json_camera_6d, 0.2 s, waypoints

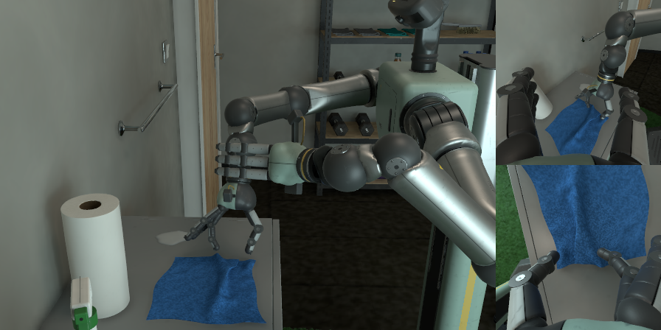R -36 188 1173, -9 99 -6, -98 -8 15, 59, tips 0 -39 145, 23 103 129, 0 38 147, -23 103 129. L 10 -9 988, -64 -6 77, 76 3 64, 126, tips 0 76 145, 23 -74 147, 0 -74 147, -23 -74 147. Camera 1527, 0 -93 -37
{"right": {"position": [-0.036, 0.188, 1.173], "rotation": [-0.149, -0.069, -0.987, -0.985, -0.080, 0.154], "gripper": 0.059, "thumb": [0.000, -0.039, 0.145], "index": [0.023, 0.103, 0.129], "middle": [0.000, 0.038, 0.147], "ring": [-0.023, 0.103, 0.129]}, "left": {"position": [0.010, -0.009, 0.988], "rotation": [0.060, -0.998, -0.025, 0.765, 0.030, 0.643], "gripper": 0.126, "thumb": [0.000, 0.076, 0.145], "index": [0.023, -0.074, 0.147], "middle": [0.000, -0.074, 0.147], "ring": [-0.023, -0.074, 0.147]}}

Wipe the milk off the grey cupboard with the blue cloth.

{"right": {"position": [-0.036, 0.188, 1.173], "rotation": [-0.149, -0.069, -0.987, -0.985, -0.080, 0.154], "gripper": 0.060, "thumb": [0.000, -0.040, 0.145], "index": [0.023, 0.102, 0.130], "middle": [0.000, 0.038, 0.147], "ring": [-0.023, 0.103, 0.129]}, "left": {"position": [0.010, -0.009, 0.988], "rotation": [0.061, -0.998, -0.024, 0.765, 0.032, 0.644], "gripper": 0.126, "thumb": [0.000, 0.076, 0.145], "index": [0.023, -0.074, 0.147], "middle": [0.000, -0.074, 0.147], "ring": [-0.023, -0.074, 0.147]}}
